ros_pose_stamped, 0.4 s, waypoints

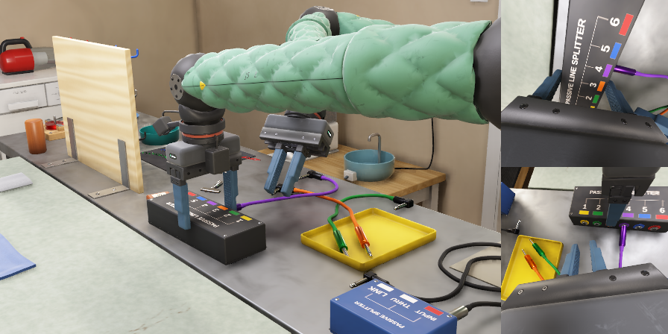R 645 288 932, 28 62 -73, 92 -40 1, 20. L 754 345 907, 0 0 -100, -68 -73 0, 80. Camera 547 1260 1286, 14 -94 -31, -99 -13 -4
right_pose: {position: {x: 0.6452, y: 0.2882, z: 0.9317}, orientation: {x: -0.778, y: -0.510, z: -0.308, w: 0.198}}
right_gripper: {position: 0.0203}
left_pose: {position: {x: 0.7536, y: 0.3454, z: 0.9074}, orientation: {x: 0.931, y: -0.364, z: 0.000, w: 0.000}}
left_gripper: {position: 0.0799}

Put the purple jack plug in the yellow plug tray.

right_pose: {position: {x: 0.7121, y: 0.2562, z: 0.9289}, orientation: {x: -0.846, y: -0.369, z: -0.353, w: 0.153}}
left_pose: {position: {x: 0.7537, y: 0.3455, z: 0.9077}, orientation: {x: 0.931, y: -0.364, z: 0.000, w: -0.001}}
left_gripper: {position: 0.0697}
